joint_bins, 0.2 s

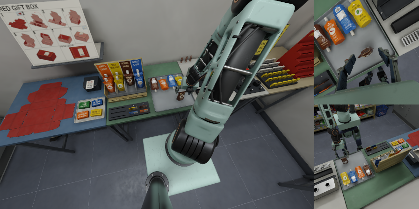R joints 37 30 10 134 -139 -1 -54, 414 -171 117, 29 -4 -96, -28 -96 -4, 85. Torso joints 439. Base. Camera -15 122 758, 49 -10 -87, -20 -98 0

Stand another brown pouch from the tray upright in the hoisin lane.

180 145 179 137 116 163 99 162 127 128 128 128
